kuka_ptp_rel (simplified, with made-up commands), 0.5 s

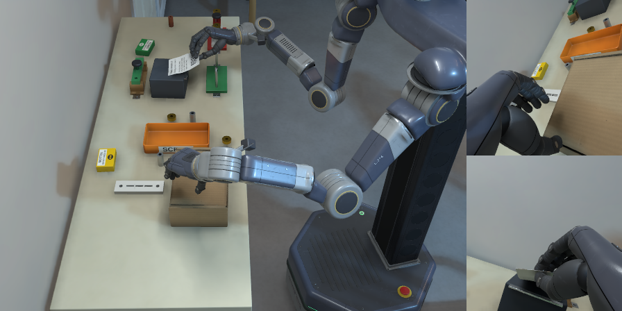R joints 15 12 43 98 74 -67 -53, 500 -406 126, 77 27 -58, 63 -19 75, 0, tips 15 41 123, 21 52 124, 4 57 124, -12 60 121, -28 53 109. L joints 17 58 -19 60 60 -88 -51, 632 133 142, 8 -20 -98, -46 86 -21, 50, tips 15 -13 125, 21 -78 125, 4 -79 125, -12 -79 122, -26 -83 111. Torso joints 527. Base. Camera 764 1082 1140, -18 -70 -69, -97 25 0

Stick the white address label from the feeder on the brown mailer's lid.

R: PTP_REL {A1 -8.08, A2 -8.21, A3 -4.52, A4 14.81, A5 -3.63, A6 10.62, A7 11.52}
R: SET_middle({middle_x -0.1, middle_y -1.7, middle_z -0.8})
L: PTP_REL {A1 -0.26, A2 4.12, A3 1.50, A4 -9.34, A5 4.46, A6 -1.58, A7 -10.48}
L: GRIP(33.9)
L: SET_thumb({thumb_x 0.1, thumb_y -7.7, thumb_z 0.0})
L: SET_index({index_x 0.0, index_y 7.9, index_z 0.0})
L: SET_middle({middle_x 0.1, middle_y 8.0, middle_z 0.0})
L: SET_ring({ring_x 0.0, ring_y 7.9, ring_z 0.1})
L: SET_little({little_x -0.1, little_y -4.6, little_z -0.4})
